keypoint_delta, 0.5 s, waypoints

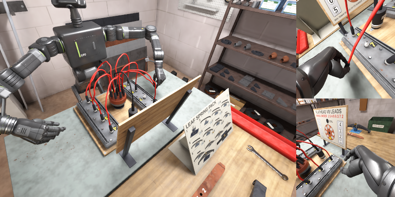R -346 502 347, 35 72 60, 87 -1 -49, 14, tips 15 27 125, 15 68 125, 6 43 74, -10 41 66, -21 39 59. L 82 662 852, -26 96 -1, -48 -12 87, 2, tips 15 -34 123, 16 -59 124, 7 -45 63, -10 -42 56, -22 -41 51. Base. Camera 764, 3 68 73, 100 -5 0

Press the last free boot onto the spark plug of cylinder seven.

R500500500504500497496501502t500500500i500500500m500500500r500500500l500500500 L492459457431462448424458454t506469485i506531483m500500500r500500500l500500500 B500500500
